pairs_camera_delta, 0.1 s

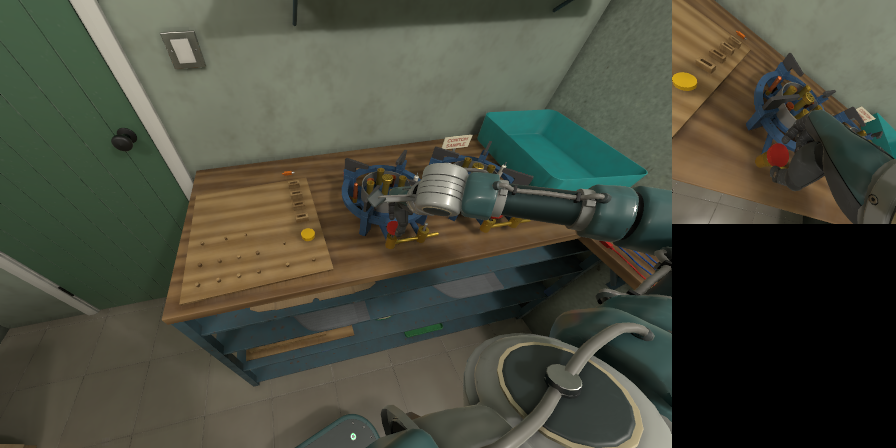R 145 -1 625, 0 67 75, -11 -74 66, 25, tips 14 19 124, 14 74 125, 6 44 64, -10 42 57, -22 42 51. Base. Head -28 48. Camera 582, 0 -67 -75

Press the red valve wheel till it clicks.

position x=+1 y=-1 z=-11 rotation rx=-0.1 ry=-1.4 rz=-1.5 grip=+5 thumb thumb_x=+1 thumb_y=-3 thumb_z=+0 index index_x=+1 index_y=+3 index_z=+0 middle middle_x=+0 middle_y=+0 middle_z=+5 ring ring_x=+0 ring_y=-2 ring_z=+6 little little_x=+1 little_y=-2 little_z=+6 | base forward=+0 left=+0 turn_left=+0.0
